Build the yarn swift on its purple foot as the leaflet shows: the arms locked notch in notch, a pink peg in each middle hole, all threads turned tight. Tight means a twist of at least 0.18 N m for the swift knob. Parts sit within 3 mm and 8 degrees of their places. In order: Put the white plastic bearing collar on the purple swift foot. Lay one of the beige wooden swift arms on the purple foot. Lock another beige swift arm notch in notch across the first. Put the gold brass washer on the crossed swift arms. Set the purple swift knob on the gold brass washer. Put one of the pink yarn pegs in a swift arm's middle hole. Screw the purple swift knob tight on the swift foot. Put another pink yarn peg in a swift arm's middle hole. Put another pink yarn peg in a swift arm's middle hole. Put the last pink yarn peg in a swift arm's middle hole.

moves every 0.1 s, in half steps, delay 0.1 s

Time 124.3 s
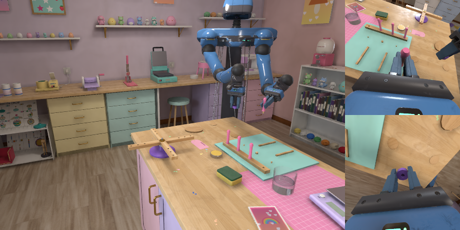C519 R603607597500600500413500549029e588568673 L638597573433555450441500581012e678596675

B503448575
B503451571
B503453567
B503456564
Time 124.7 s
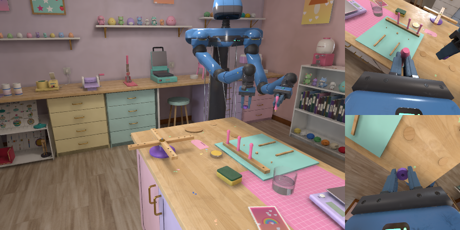C519 R619607597500600500404500529029e588568667 L658597581445555437425500566012e675596689

B503459559
B502463554
B501466549
B501470543
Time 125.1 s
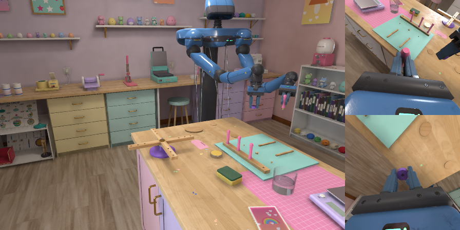C519 R631607598500600500401500512029e588568663 L672597589457555428414500552012e670596700

B501474536
B501479531
B500483525
B500488517
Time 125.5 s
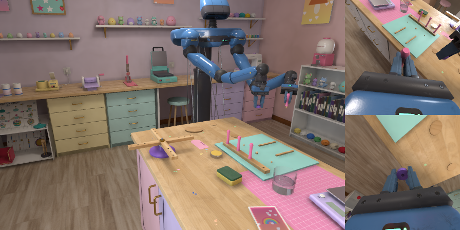C519 R638607600500600500400500502029e588568660 L680597595464555424410500543012e667596705

B500493510
B500497504
B500496501
B500491500
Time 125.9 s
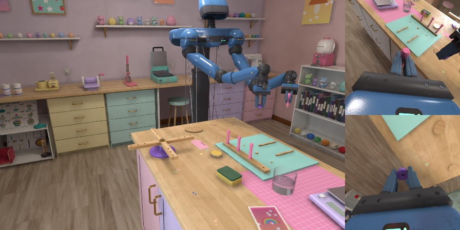C519 R639607601500600500400500500029e588568660 L681597597466555424409500541012e666596706

B500484500
B500477499
B501470499
B501464500
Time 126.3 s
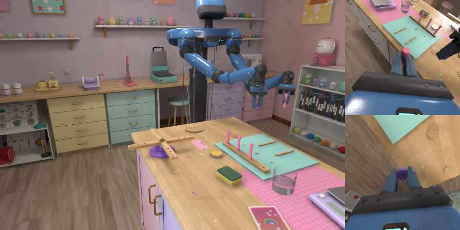C519 R629607597500600500400500500029e579568656 L672597593465555424409500541012e656596702

B501459500
B501454500
B501449500
B500444500
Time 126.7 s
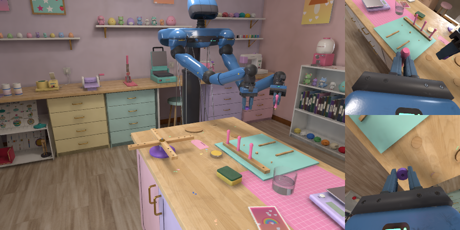C519 R611607590500600500400500500029e560568649 L653597585466555424409500541012e637596695

B501440500
B501436500
B501434499
B501432499
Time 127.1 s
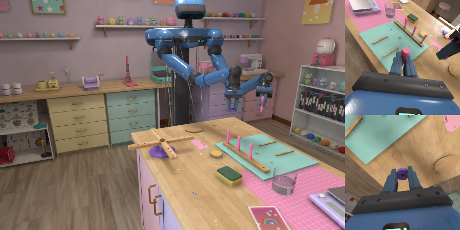C519 R584607579500600500400500500029e533568638 L626597575466555424409500541012e611596684

B501431500
B501430500
B501430500
B501430500
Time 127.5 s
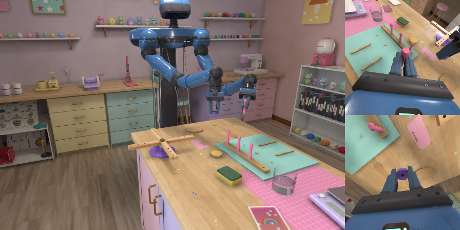C519 R555607568500600500400500500029e504568627 L597597564466555424409500541012e582596673

B501431500
B501433499
B501435499
B501438500
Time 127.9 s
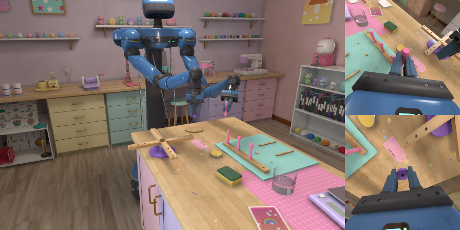C519 R526607557500600500400500500029e476568616 L568597552465555424409500542012e553596662

B501442500
B501446500
B501451500
B501456500
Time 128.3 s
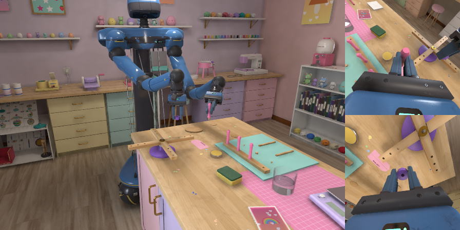C519 R503607548500600500400500500029e453568607 L545597543466555424409500542012e531596653

B501462499
B501467500
B500473500
B500480500
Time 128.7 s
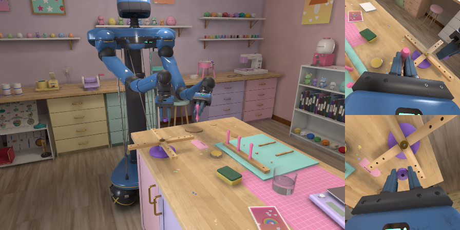C519 R489607542500600500400500500029e439568602 L531597538465555424409500542012e516596647

B500487500
B500494500
hold
hold
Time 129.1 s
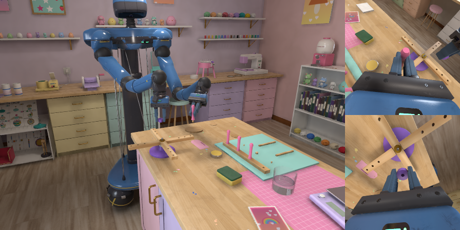C519 R485607541500600500400500500029e436568600 L528597537465555424409501542012e513596646

hold
hold
hold
hold
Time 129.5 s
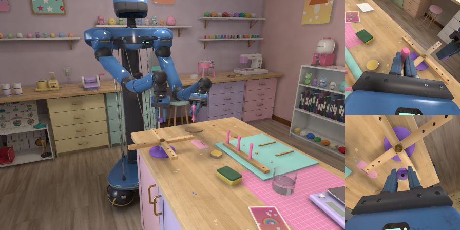C519 R486607541500600500400500500029e436568600 L528597537465555424409500542012e513596646

hold
hold
hold
B505501502
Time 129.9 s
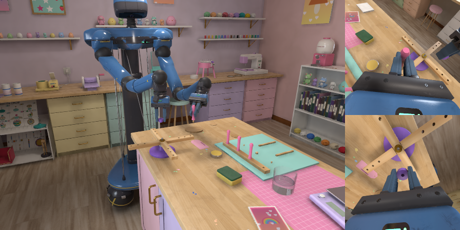C519 R486607541500600500400500500029e436568600 L528597537465555424409500542012e513596646

B512502504
B518502506
B520503507
B518503506
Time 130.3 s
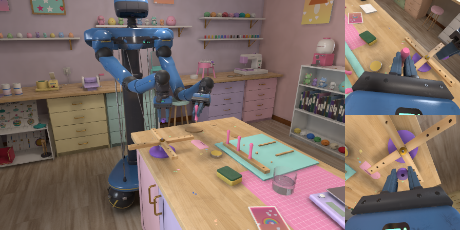C519 R492607536500600500400500499029e441568594 L534597532467555423408500540012e517596641

B513502504
hold
hold
hold
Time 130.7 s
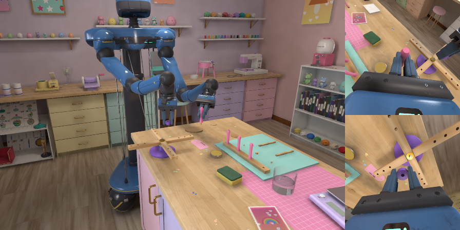C519 R495607534500600500400500498029e443568592 L537597530467555423408500540012e520596639

hold
hold
hold
hold
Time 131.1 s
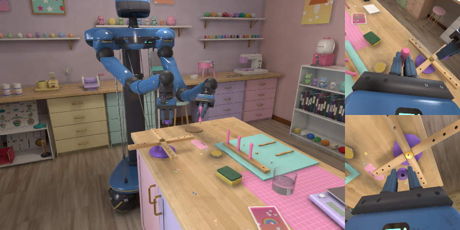C519 R495608534500600500400500498029e443568592 L537598530467555423408500539012e519596639

hold
hold
hold
R497506499500496500500
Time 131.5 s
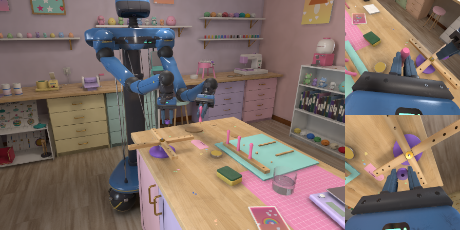C519 R495607534500600500400500498029e443568592 L537597530467555423408500539012e520596639

R492512496500490500500
R487516494500482500500
R485520492500478500500
R484524490500474500500
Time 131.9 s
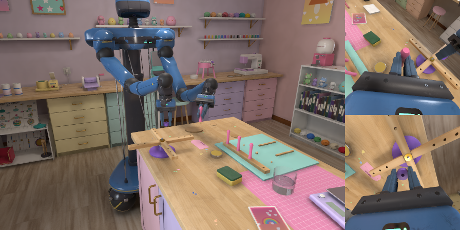C519 R493610533500600500401500488029e442570592 L537597530467555423408500539012e520596639

R482526489500472500500
R482526491500474500500
R485524492500476500500
R487518494500482500500
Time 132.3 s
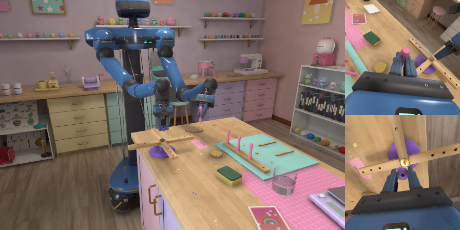C519 R489616531500600500405500468029e439572591 L537597530467555423408500539012e520596639

R490514495500488500500
hold
R498500501499498498500
hold
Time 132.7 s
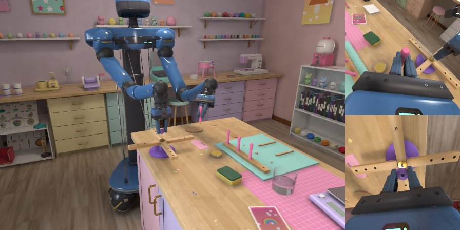C519 R487619530500600500408500460029e438574591 L537597530467555423408500539012e520596639

hold
hold
hold
R501504497
R503510497
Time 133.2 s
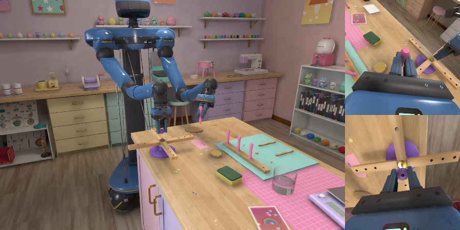C519 R487619530501600500408501460029e438574591 L537597530467555423408500539012e520596639

R503514495
R501518496498500501500
R499518498498504501500
R500518500500510500500
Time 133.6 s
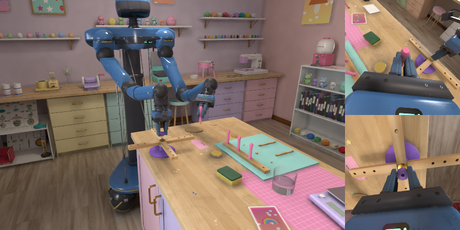C519 R488623529500600500408500462029e438574591 L537597530467555423408500539012e520596639

R500514500500520500500
R500510500500532500500
R501510502500538500500
R501508502500538500500
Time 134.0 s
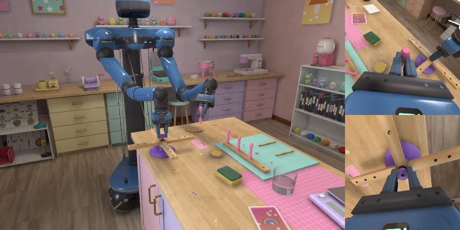C519 R488626529500600500401500483029e438574591 L537597530467555423408500539012e519596639

R500506500500532500500
R502504499500522500500
R502502499500512500500
hold
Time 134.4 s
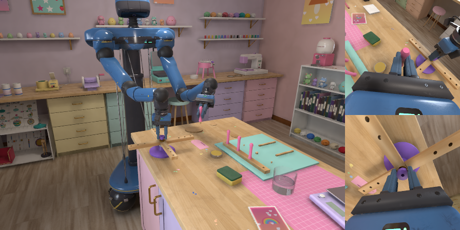C519 R487627529500600500400500501029e438574591 L537597530467555423408500539012e519596639

hold
R502502499499526498500
R502502499499558498500
R500502500500584500500
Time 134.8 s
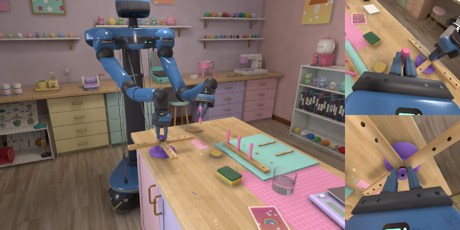C519 R487627529500600500403500523029e438574591 L537597530467555423408500539012e519596639

R500502500500604500500
R502502499500614500500
R502502499500616500500
R502502499500616500500
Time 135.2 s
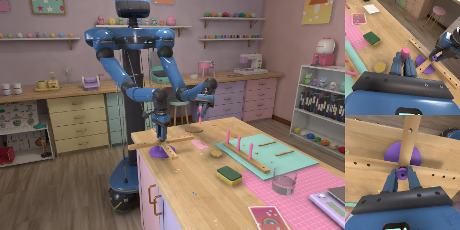C519 R487627529500600500452500588029e438574591 L537597531467555423408500539012e519596639

R502502499500616500500
R502502499498616501500
R504502499498614501500
R504502499499614498500
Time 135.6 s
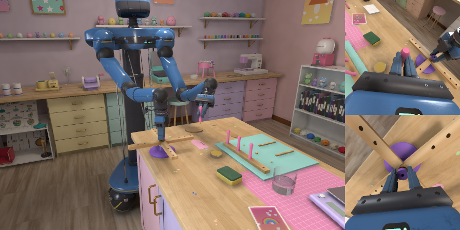C519 R487627530499600500527500596029e438575592 L537597531467555423408500539012e520596639

R502502499499616498500
R502502499500616500500
R504502499500616500500
R503502497497616499500
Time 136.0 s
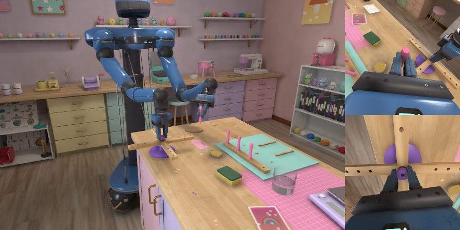C519 R487627530500600500592500540029e438575592 L537597530467555423408500539012e520596639

R503502497497616499500
R501502497500614500500
R501502497500614500500
R501502497498616501500
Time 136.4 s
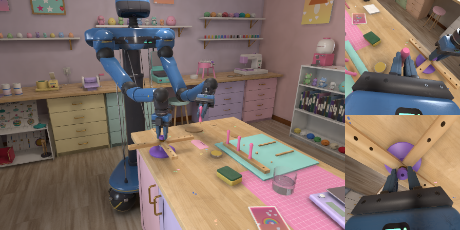C519 R488627530500600500584500445029e438575592 L537597530467555423408500539012e520596639

R501502497498616501500
R501502497500614500500
R501502497500614500500
R501502497500616500500
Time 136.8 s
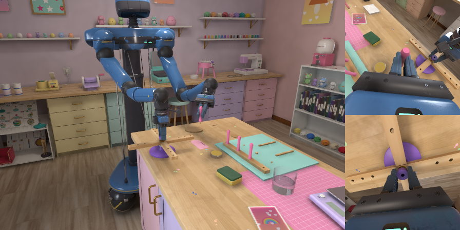C519 R488627530500600500510500400029e438575591 L537597530467555423408500539012e520596639

R501502497500612500500
R501502497500594500500
R499502498500570500500
R499502498500538500500
